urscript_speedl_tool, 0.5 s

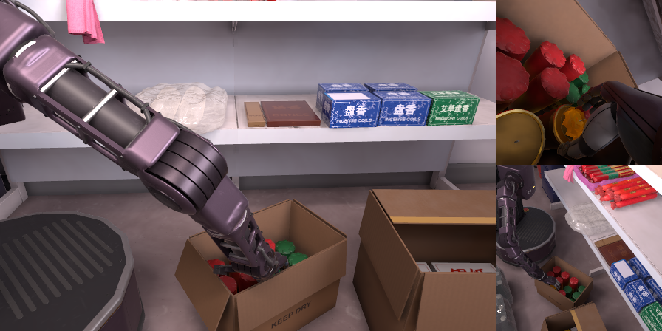R 53 597 579, 19 98 1, 26 -6 96, 63, tips 12 2 104, 17 77 105, 3 77 105, -10 78 102, -23 79 90. Camera 765, 0 45 90, 100 0 0

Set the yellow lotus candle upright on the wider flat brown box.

speedl(in_tool([0.001, 0.000, 0.001, 0.00, 0.00, 0.00]), a=5)
rq_move(138)
set_thumb([0.000, 0.029, 0.000])
set_index([0.000, -0.024, 0.001])
set_middle([0.000, -0.027, 0.000])
set_ring([0.000, -0.027, 0.000])
set_little([0.000, -0.024, 0.003])
